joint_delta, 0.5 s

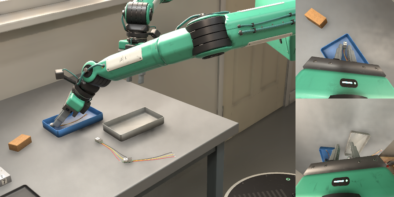R joints 90 9 -91 81 86 -77 20, 636 88 117, 12 17 -98, -79 61 1, 34. L joints 89 16 -118 55 72 -33 -130, 892 146 21, 66 -10 -75, -15 -99 0, 17. Torso joints 638. Camera 739 1360 631, -10 -90 -42, -99 13 -5

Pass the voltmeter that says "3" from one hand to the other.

R500500500501500500501500 L543548516567547439460500
